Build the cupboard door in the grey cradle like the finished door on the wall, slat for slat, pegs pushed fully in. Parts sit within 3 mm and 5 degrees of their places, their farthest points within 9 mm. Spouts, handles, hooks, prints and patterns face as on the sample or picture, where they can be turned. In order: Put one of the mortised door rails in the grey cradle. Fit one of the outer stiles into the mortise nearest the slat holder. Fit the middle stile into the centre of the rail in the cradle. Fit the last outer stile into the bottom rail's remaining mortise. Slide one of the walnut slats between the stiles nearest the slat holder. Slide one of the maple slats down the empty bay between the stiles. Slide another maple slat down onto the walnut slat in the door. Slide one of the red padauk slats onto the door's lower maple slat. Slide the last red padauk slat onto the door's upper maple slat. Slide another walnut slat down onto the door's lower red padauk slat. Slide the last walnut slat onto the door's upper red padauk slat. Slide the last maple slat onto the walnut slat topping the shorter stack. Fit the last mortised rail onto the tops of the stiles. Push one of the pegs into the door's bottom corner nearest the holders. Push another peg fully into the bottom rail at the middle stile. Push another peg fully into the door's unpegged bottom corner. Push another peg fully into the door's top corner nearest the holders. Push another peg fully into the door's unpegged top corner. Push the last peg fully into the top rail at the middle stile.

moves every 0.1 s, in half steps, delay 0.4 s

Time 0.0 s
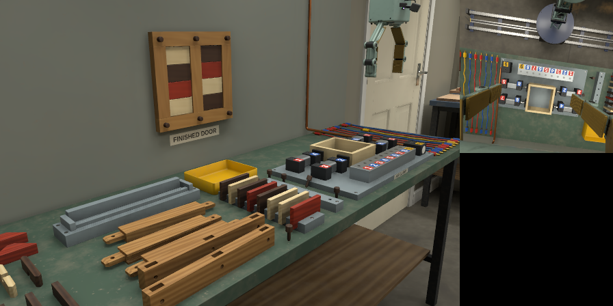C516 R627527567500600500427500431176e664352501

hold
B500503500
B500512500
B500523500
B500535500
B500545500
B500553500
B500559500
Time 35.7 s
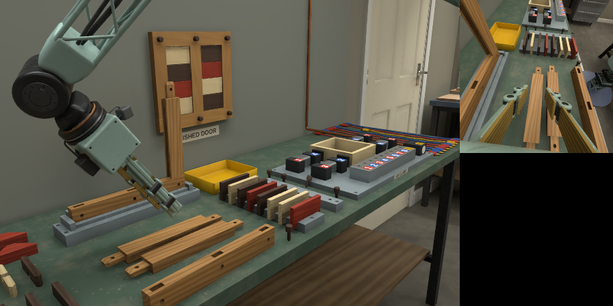C516 R463583444546579541567501425049e515443397

R500502500500500500500
hold
hold
hold
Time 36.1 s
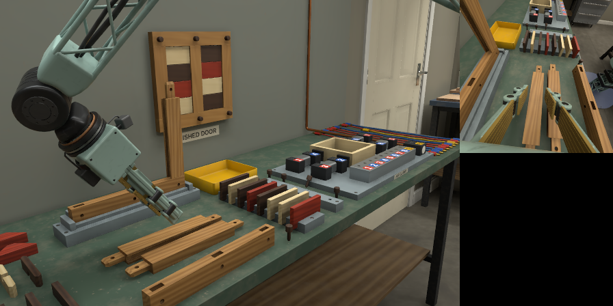C516 R463585444546579541567501425049e515444397

R500518498
R500538496498498500500
R500546498
R502538500
R500526500
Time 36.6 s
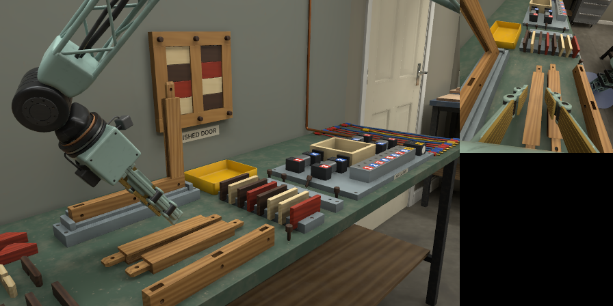C516 R463585444546579541567501425049e514444397

R500518500
R500508500
hold
R500500500500500500500
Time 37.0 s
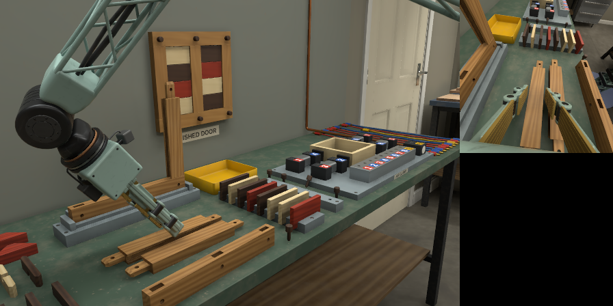C516 R463594444546579541567500426049e512450398

hold
R500500500500500500485
hold
hold
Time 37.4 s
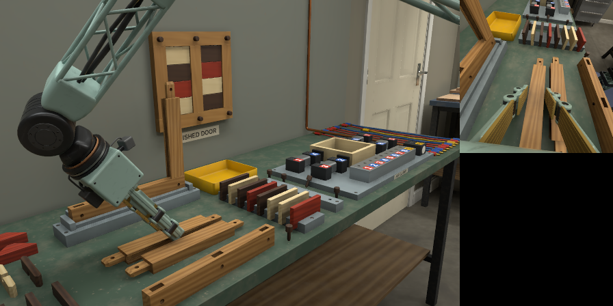C516 R463595444546579541567500426049e512450398

hold
R498496500
R498480500
R500456500502500500500
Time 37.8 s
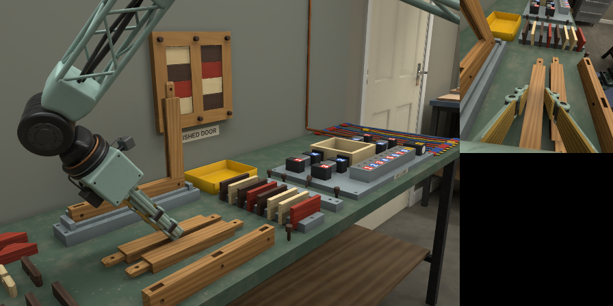C516 R463595444546579541567500426043e512450398

R500426500506502504500
R496408504510504507500
R492412510517506513500
R491430514525508517500
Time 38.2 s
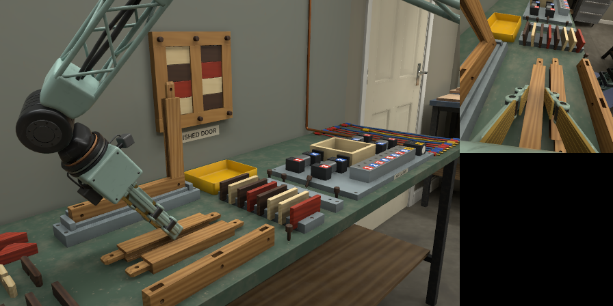C516 R463589444545579542567501426043e513448397

R491448516531510520500
R489460515531508524500
R487470517529508525500
R489476515525508527500
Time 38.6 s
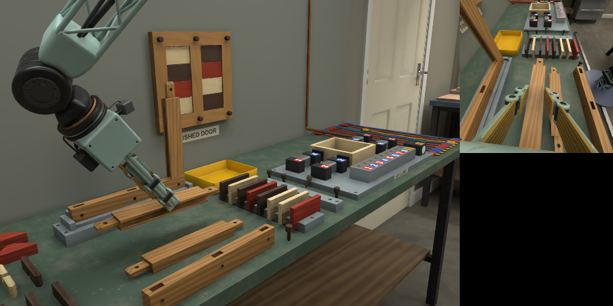C516 R461574446539578549563515424043e520434394

R487478515523508529500
R487480515523506529500
R487480515520506531500
R487480517516506533500
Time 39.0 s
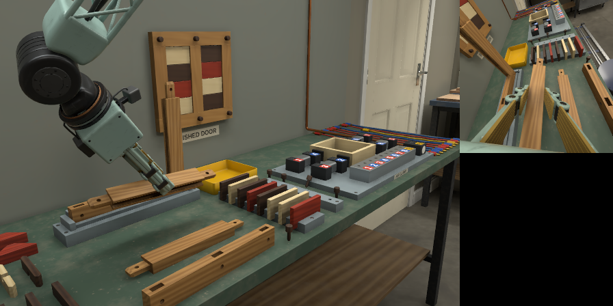C516 R459566450528573563551545426043e524428390

R489478517514506535500
R489478517512506535500
R487480517510506535500
R487478517508506534500
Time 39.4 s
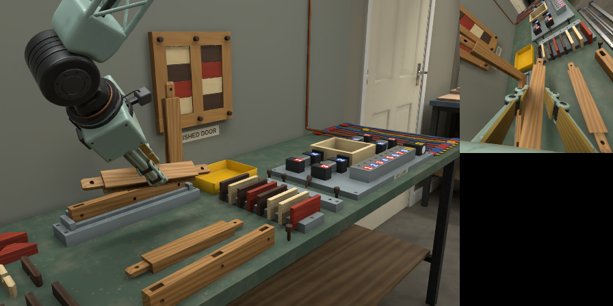C516 R456562453516568571537563431043e527423387

R487480517506506536500
R487478517504506538500
R489478517500506538500
R489478517498506536500
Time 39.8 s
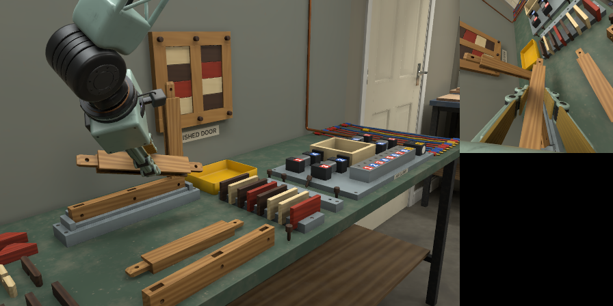C516 R454558457502565576515575435043e532417387

R489476517496506536500
R487478517494506536500
R487478517492508536500
R489478517490508536500
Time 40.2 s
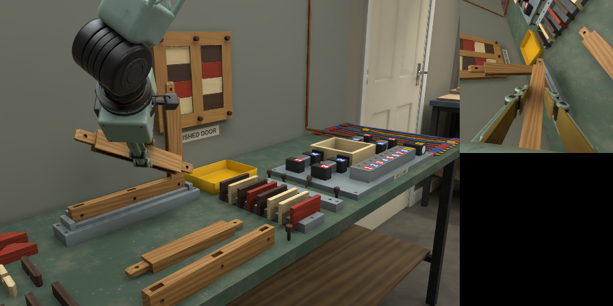C516 R451553461486562577488576436043e537411389

R487478517490506536500
R487478517488506535500
R487478515486508535500
R489480517484508533500
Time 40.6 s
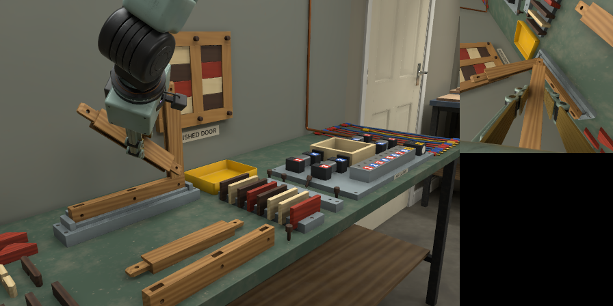C516 R448549464476562575468568434043e543405392

R489478519484508533500
R489478517482508531500
R489482517480508531500
R487482517480508531500
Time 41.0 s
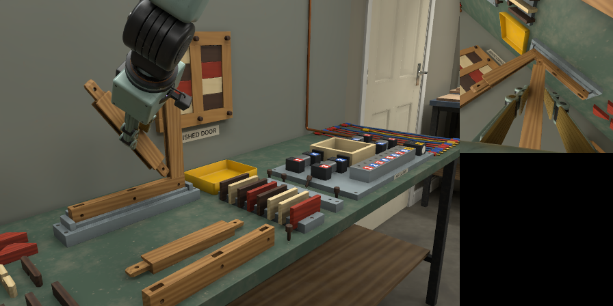C516 R446545468464561571449550430043e548401396

R487486517478508531500
R487492517479510529500
R489502515481508523500
R493508512485506519500
